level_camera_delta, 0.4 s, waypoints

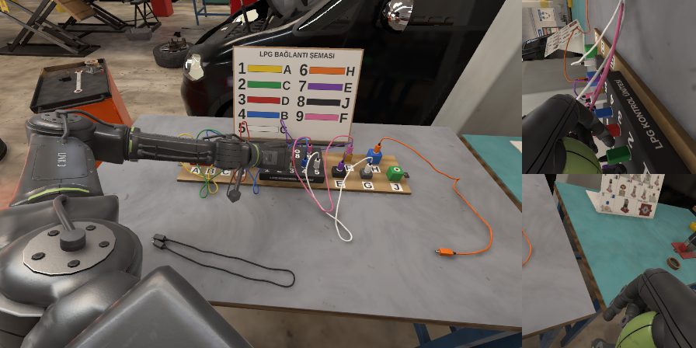R 603 339 38, -11 98 13, 75 0 66, 12, tips 15 28 124, 15 66 125, 6 44 74, -10 40 66, -21 39 60. L 54 486 535, 16 63 76, -98 3 18, 11, tips 15 -28 124, 15 -66 125, 6 -43 75, -10 -40 66, -22 -39 59. Base. Head 39 45. Camera 1376, 0 71 70, 100 0 0

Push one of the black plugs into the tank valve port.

R499499500500500500499t500500500i499501500m500500500r500501500l500500500 L492463469500500500502t500502500i500500500m500500500r500500500l500500499 B500500500
